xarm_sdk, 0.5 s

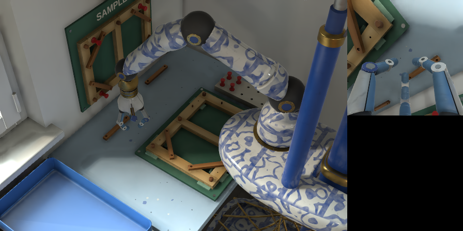R 529 173 61, -2 -1 -100, 95 30 -2, 36, tips 0 -26 146, 23 13 147, -23 13 147. Base. Camera -299 1042 1352, 41 -55 -72, -80 -60 0
arm.set_servo_cartesian([529.1, 173.4, 60.6, -178.7, 0.2, 107.7])
arm.set_gripper_position(216)
arm.move_thumb(0.0, -25.9, 146.3)
arm.move_index(22.7, 13.2, 146.7)
arm.move_middle(-22.7, 12.9, 147.0)
base.move(0.0, 0.0, 0.0)

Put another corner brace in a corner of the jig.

arm.set_servo_cartesian([610.3, 183.3, 25.8, -179.6, -0.2, 91.3])
arm.move_thumb(0.0, -25.6, 146.3)
arm.move_index(22.5, 13.1, 147.0)
arm.move_middle(-22.3, 13.2, 146.6)
base.move(-0.1, 0.0, 0.0)
